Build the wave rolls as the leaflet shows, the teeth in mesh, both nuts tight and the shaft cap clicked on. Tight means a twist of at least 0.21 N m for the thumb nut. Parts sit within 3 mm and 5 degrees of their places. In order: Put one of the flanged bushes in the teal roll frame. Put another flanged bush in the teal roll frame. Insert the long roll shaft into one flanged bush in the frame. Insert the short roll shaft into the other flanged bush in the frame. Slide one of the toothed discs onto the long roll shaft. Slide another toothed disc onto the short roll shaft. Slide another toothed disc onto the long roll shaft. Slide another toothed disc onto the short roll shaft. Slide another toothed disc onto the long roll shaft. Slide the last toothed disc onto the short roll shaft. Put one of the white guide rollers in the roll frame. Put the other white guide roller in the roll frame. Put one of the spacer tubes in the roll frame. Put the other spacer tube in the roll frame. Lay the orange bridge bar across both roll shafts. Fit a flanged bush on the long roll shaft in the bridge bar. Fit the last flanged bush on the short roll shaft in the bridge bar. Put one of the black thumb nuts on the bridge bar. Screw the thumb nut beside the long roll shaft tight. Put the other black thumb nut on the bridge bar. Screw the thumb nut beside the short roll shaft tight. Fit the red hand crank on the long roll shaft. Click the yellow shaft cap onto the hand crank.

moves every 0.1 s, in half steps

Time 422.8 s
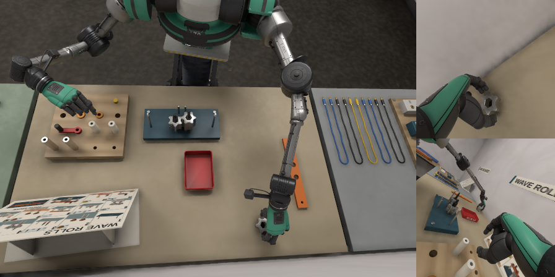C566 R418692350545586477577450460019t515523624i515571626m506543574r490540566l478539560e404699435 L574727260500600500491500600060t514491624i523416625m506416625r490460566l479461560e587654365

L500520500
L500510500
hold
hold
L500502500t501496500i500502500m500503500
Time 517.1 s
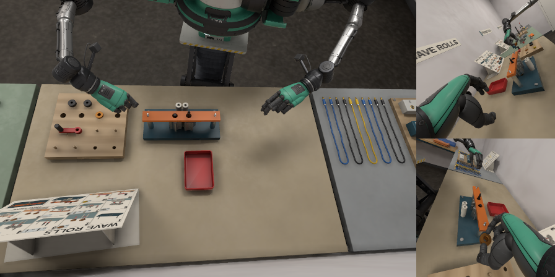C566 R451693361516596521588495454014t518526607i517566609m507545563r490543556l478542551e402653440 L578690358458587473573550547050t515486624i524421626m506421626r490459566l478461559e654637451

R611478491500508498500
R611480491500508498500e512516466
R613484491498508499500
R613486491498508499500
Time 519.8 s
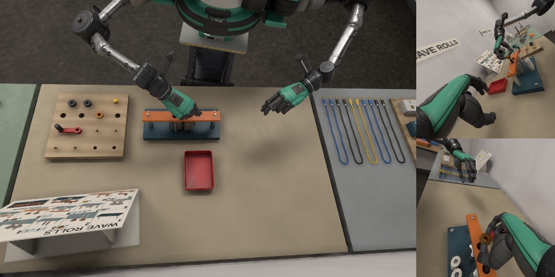C566 R503694356522595521581494442014t517527607i517566608m507545563r490543556l478542551e416668418 L578690358458587473573550547050t515486624i524421626m506421626r490459566l478461559e654637451

R500512500
R500512500
R500510500
R500510500
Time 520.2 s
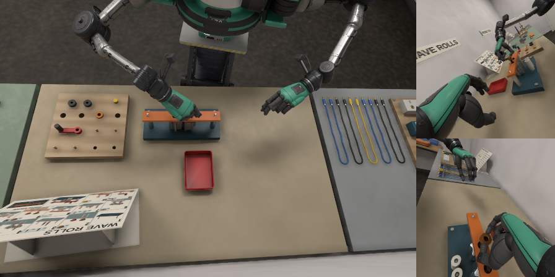C566 R503697356522595521581494442014t517527607i517566608m507545563r490543556l478542551e416668418 L578690358458587473573550547050t515486624i524421626m506421626r490459566l478461559e654637451

R500510500
R500510500
R500510500
R500510500
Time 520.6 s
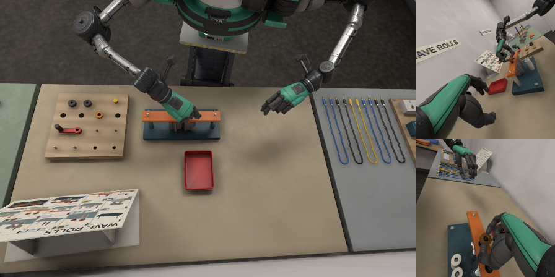C566 R503699356522595521581494442014t517527607i517566608m507545563r490543556l478542551e416669419 L578690358458587473573550547050t515486624i524421626m506421626r490459566l478461559e654637451

R500510500
R500510500
R500508500
R500506500
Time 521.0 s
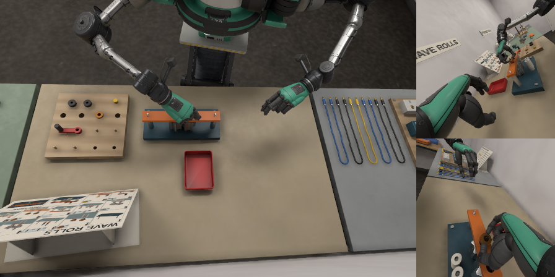C566 R503701356522595521581494442014t518527607i517566608m507545563r490543556l478542551e416670419 L578690358458587473573550547050t515486624i524421626m506421626r490459566l478461559e654637451

R500506500
R500506500
R500506500
R500508500
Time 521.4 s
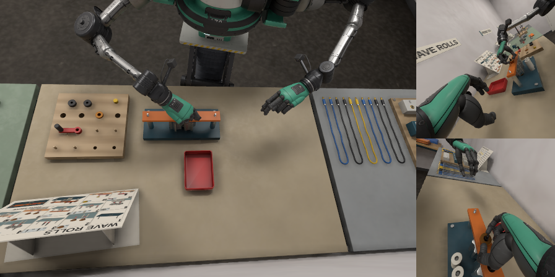C566 R503702356522595521581494442014t518527607i517566608m507545563r490543556l478542551e416670420 L578690358458587473573550547050t515486624i524421626m506421626r490459566l478461559e654637451

R500510500
R500510500
R500508500
R500506500
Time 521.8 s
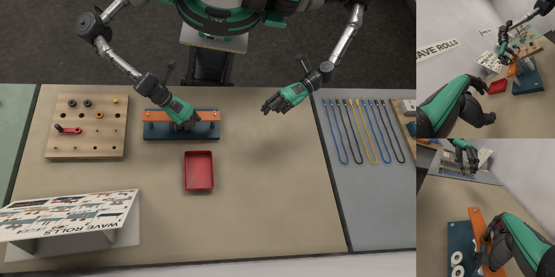C566 R503704356522595521581494442014t518527607i517566608m507545563r490543556l478542551e416671420 L578690358458587473573550547050t515486624i524421626m506421626r490459566l478461559e654637451

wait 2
R500500500t500503498i501495498
Rt500501500i500499500
Rt500499500i500501500
Rt500498500i500502500
Rt500497500i500502500
Rt499497500i499503500
R500498500t499496500i499505500m500499503r500499502l500499501
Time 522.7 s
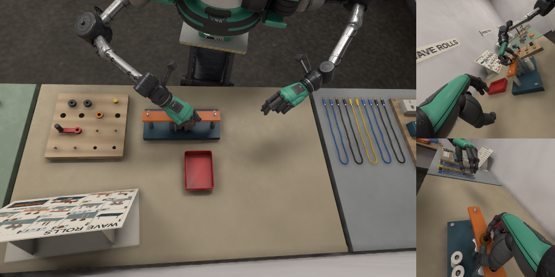C566 R503705356522595521581494442018t518524607i517568608m507545563r490543556l478542551e416671420 L578690358458587473573550547050t515486624i524421626m506421626r490459566l478461559e654637451

Rt499496500m500499507r500498505l501498505
Ri500503499m500499508r500499504l500499503
Rt499500500i500501499m500500506r500497504l501499505
R500488500t499500500m500500505r500498504l501499504
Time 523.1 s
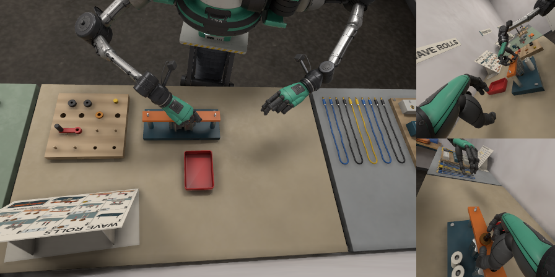C566 R503704356522595521581494442023t517520607i517573608m507543571r490541561l478540555e416671420 L578690358458587473573550547050t515486624i524421626m506421626r490459566l478461559e654637451

R500470500i500501500
R492450502l500499502
R476438504498498500500t501500500r500500502l500500502
R450446506497494503500l500500501e471464517
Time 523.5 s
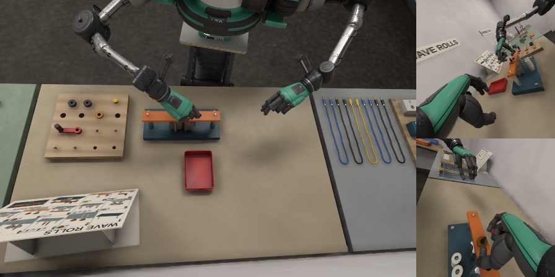C566 R501696357522596520582494443023t516520607i517574608m507543574r490540564l479539559e415668420 L578690358458587473573550547050t515486624i524421626m506421626r490459566l478461559e654637451

R417472508493492504500
R396496511493492506500r500501501
R388510513493492506500
R389514511491490506500
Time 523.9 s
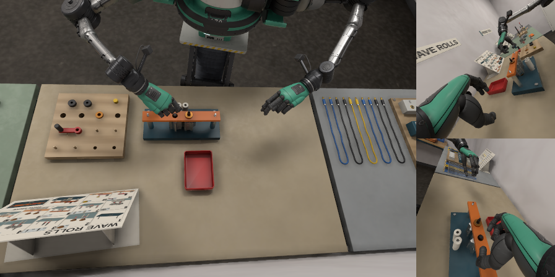C566 R481693359517597516585494448023t517520607i517574608m507543574r490540566l479539559e406660430 L578690358458587473573550547050t515486624i524421626m506421626r490459566l478461559e654637451

R391520510491490506500
R391522510493492506500
R391526510493492504500
R392528512491490504500
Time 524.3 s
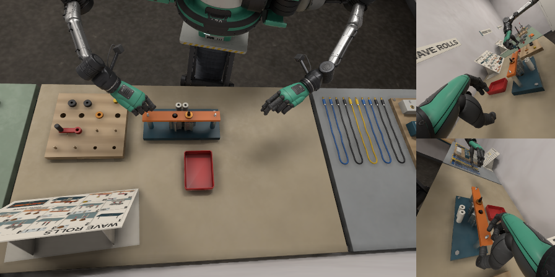C566 R458697360513599511588494453023t517520607i517574608m507543574r490540566l479539559e401652442 L578690358458587473573550547050t515486624i524421626m506421626r490459566l478461559e654637451

R392532512491490506500
R394534512491492506500
R396538511491492506500
R398542511491492504500
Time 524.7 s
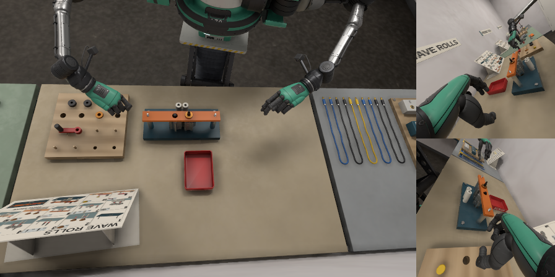C566 R436705363508600504591494459023t517520607i517574608m507543574r490540566l479539559e400646449 L578690358458587473573550547050t515486624i524421626m506421626r490459566l478461559e654637451

R401548510493492504500
R409552508493492504500
R426554508493494504500
R448550505495496503500
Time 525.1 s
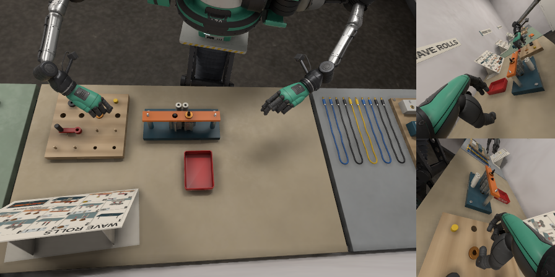C566 R417715364506600499593494465023t517520607i517574608m507543574r490540566l479539559e400648449 L578690358458587473573550547050t515486624i524421626m506421626r490459566l478461559e654637451

R470544503e502512493
R488530501
hold
hold
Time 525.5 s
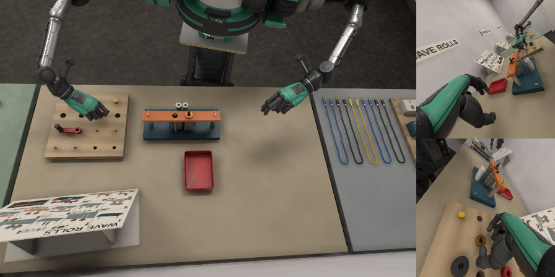C566 R413722365505600498594494466023t517520607i517574608m507543574r490540566l479539559e400650448 L578690358458587473573550547050t515486624i524421626m506421626r490459566l478461559e654637451

hold
hold
hold
R500502500
R500506500
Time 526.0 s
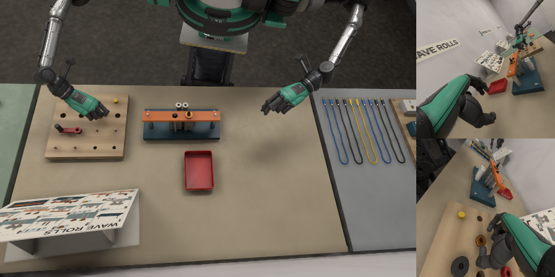C566 R413722365505600498594495466023t517520607i517574608m507543574r490540566l479539559e400650448 L578690358458587473573550547050t515486624i524421626m506421626r490459566l478461559e654637451

R500510500
R502510500
R502510500
R500510500
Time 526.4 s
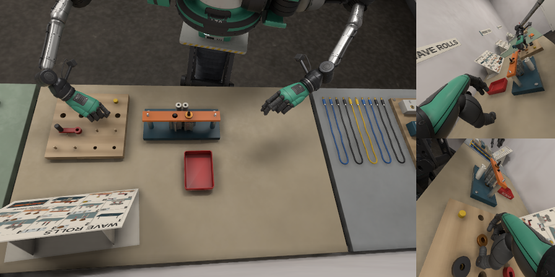C566 R413724365505600498594495466023t517520607i517574608m507543574r490540566l479539559e401651447 L578690358458587473573550547050t515486624i524421626m506421626r490459566l478461559e654637451

R500510500
R502510500
R502510500
R500510500
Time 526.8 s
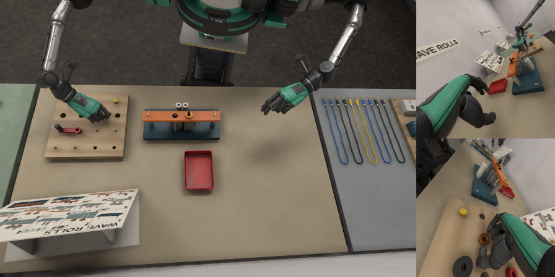C566 R413726364505600498594495466023t517520607i517574608m507543574r490540566l479539559e401653447 L578690358458587473573550547050t515486624i524421626m506421626r490459566l478461559e654637451

R500510500
R500510500
R500510500
R500498500
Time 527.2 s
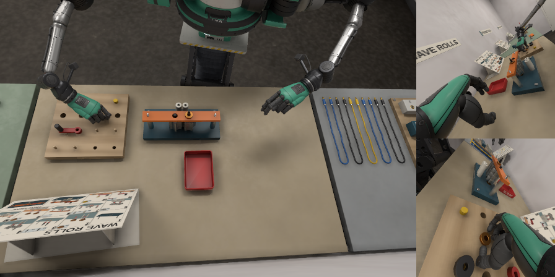C566 R413728364505600498594495465023t517521606i517574608m507543574r490540566l479539559e401654446 L578690359458587473573550547050t515486624i524421626m506421626r490459566l478461559e654637451

hold
hold
R500500500
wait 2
Rt500504500i500497500
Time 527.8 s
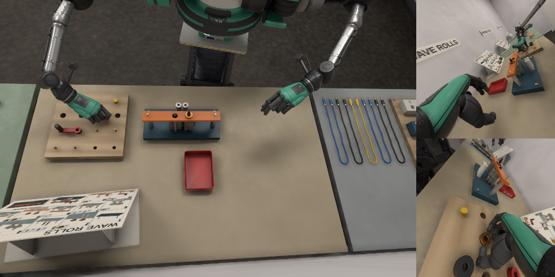C566 R413728364505600498594495466023t517521607i517574608m507543574r490540566l479539559e401653447 L578690358458587473573550547050t515486624i524421626m506421626r490459566l478461559e654637451

R500500502t500505500i500495500
hold
R500500502t500503500i500495500
Ri500495500
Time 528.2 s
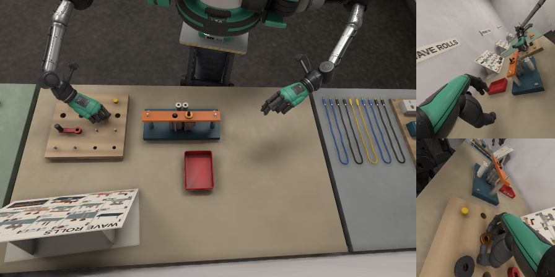C566 R413728365505600498594495466016t517525607i517568608m507543574r490540566l479539559e401653447 L578690358458587473573550547050t515486624i524421626m506421626r490459566l478461559e654637451

Ri501495500
Rt500498500i500499500
R500502500t501503498i501496498m500500499r500500499l500500499
Rt501508497i501493496m500500497r500500497l501500497
Rt501510496i502491495
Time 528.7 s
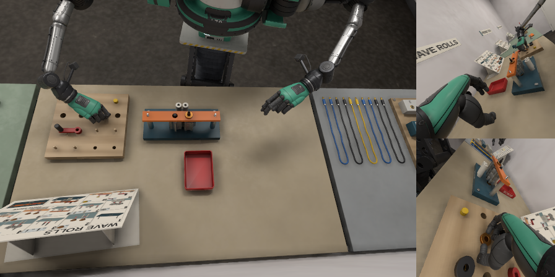C566 R413728365505600498594495466014t517526606i518566607m507544573r490540565l479539558e401653447 L578690358458587473573550547050t515486624i524421626m506421626r490459566l478461559e654637451

Rm500500497r500500497
Rt501511496i502489495m500500497r500500497l501500498
Rm500500497l501500498
R500496500m500500497r500500497l500500498
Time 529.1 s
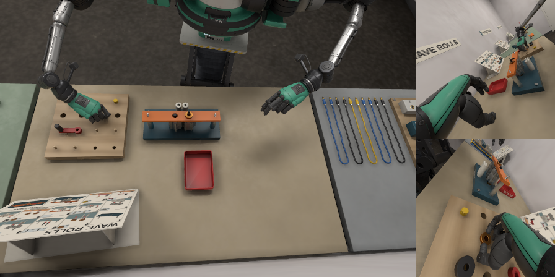C566 R413728365505600498594495466013t518527606i518566608m507544569r490540561l480539555e401653447 L578690358458587473573550547050t515486624i524421626m506421626r490459566l478461559e654637451

R500480500t500510496i502488495m500500497r500500497l500500498
R504458499
R516438498m500500497r500501497l500501498
R534428498500502500500
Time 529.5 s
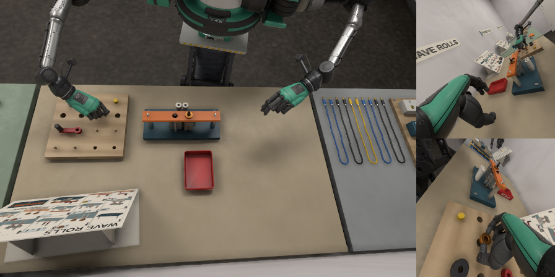C566 R414720365505600498594495466013t518527607i518566608m507544565r490540558l479539553e400649448 L578690358458587473573550547050t515486624i524421626m506421626r490459566l478461559e654637451

R556426494500506500500
R574430492500508500500m500501498r499501499l500501499
R588440489500508500500
R594450487500508498500
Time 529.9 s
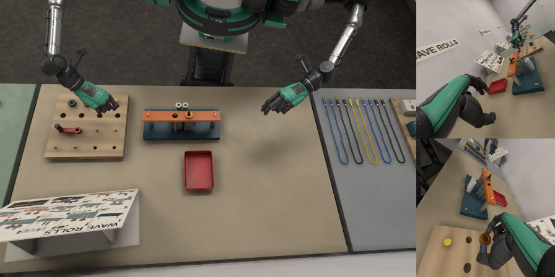C566 R429706363504600498592495461014t518527607i518566608m507544563r490542557l478541552e399642451 L578690358458587473573550547050t515486624i524421626m506421626r490459566l478461559e654637451

R598456486500510498500r500502499l500501499
R602462487500510498500
R604468489500510498500
R604474489500510500500
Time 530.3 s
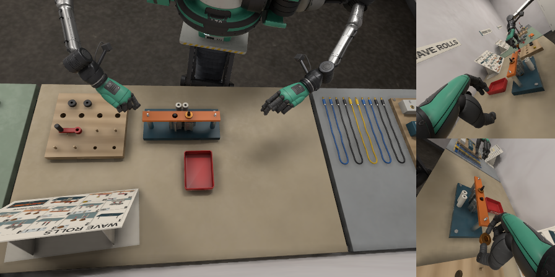C566 R450698360505600497589495455014t518527607i518566608m507545562r490543556l478542551e399645449 L578690358458587473573550547050t515486624i524421626m506421626r490459566l478461559e654637451

R606478486500510500500
R606484486500510498500
R606488486500510498500e520546446
R602494487500510500500e525544440
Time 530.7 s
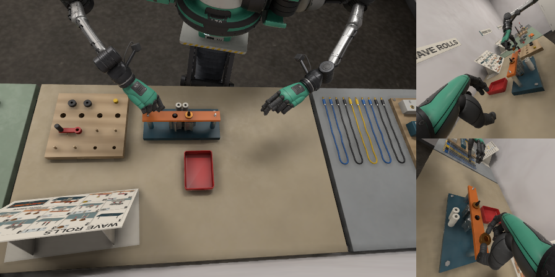C566 R472695357505600497586495448014t518527607i518566608m507545562r490543556l478542551e403655439 L578690358458587473573550547050t515486624i524421626m506421626r490459566l478461559e654637451

R592500490500510500500
R576508492500508498500
R552514493498506499500
R530520497
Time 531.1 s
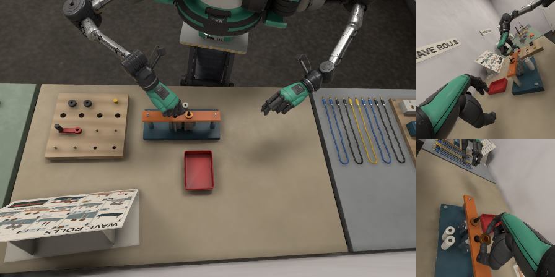C566 R488696355505600497582494444014t518527607i518566608m507545562r490543556l478542551e408663429 L578690358458587473573550547050t515486624i524421626m506421626r490459566l478461559e654637451

R512514499
R504504501
hold
hold
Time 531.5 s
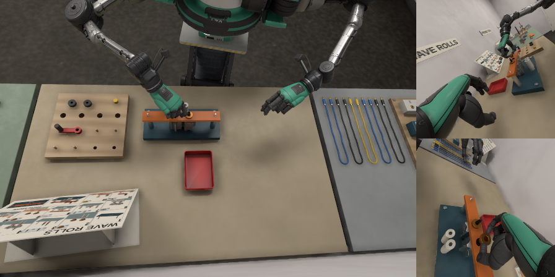C566 R490698355505600497582494443014t518527607i518566608m507545562r490543556l478542551e409664428 L578690358458587473573550547050t515486624i524421626m506421626r490459566l478461559e654637451

hold
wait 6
R500500500502500500500
R500504498506500499500
R501508498508500498500
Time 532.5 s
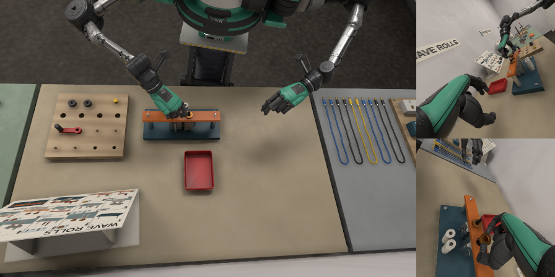C566 R490699355506600499582495443014t518527607i518566608m507545562r490543556l478542551e409665428 L578690358458587473573550547050t515486624i524421626m506421626r490459566l478461559e654637451

R500510498
R500510500
R500510500
R500508500
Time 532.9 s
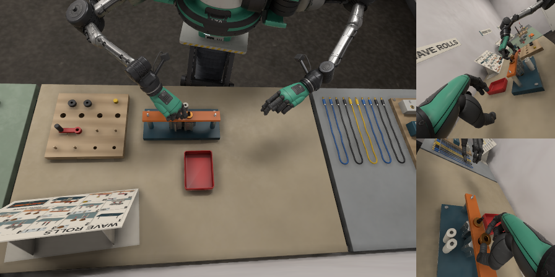C566 R490701355506600501582495443014t518527607i518566608m507545562r490543556l478542551e410665428 L578690358458587473573550547050t515486624i524421626m506421626r490459566l478461559e654637451

R500506500
R500506500
R500506500
R500506500
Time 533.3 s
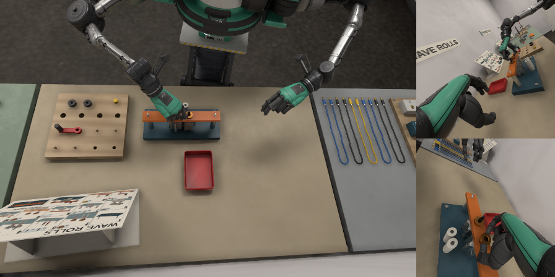C566 R490703355506600500582495443014t518527607i518566608m507545562r490543556l478542551e410666428 L578690358458587473573550547050t515486624i524421626m506421626r490459566l478461559e654637451

R500506500
R500508500
R500510500
R500510500
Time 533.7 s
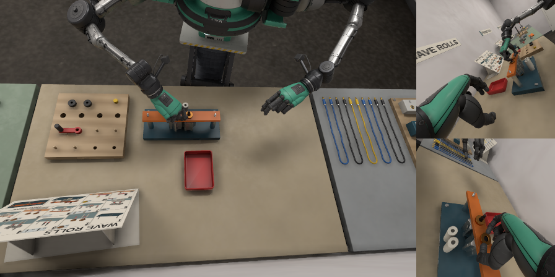C566 R490705355506600500582495443014t518527607i518566608m507545562r490543556l478542551e410666428 L578690358458587473573550547050t515486624i524421626m506421626r490459566l478461559e654637451

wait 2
Rt499507497i501491496
R500500500t500502499i501497499
Rt500499500i500501500
Rt500498500
Rt500497500i500502500
R500498500t500497500i500503500
R500488500t499495500i499506500m500499502r500499502l500499501
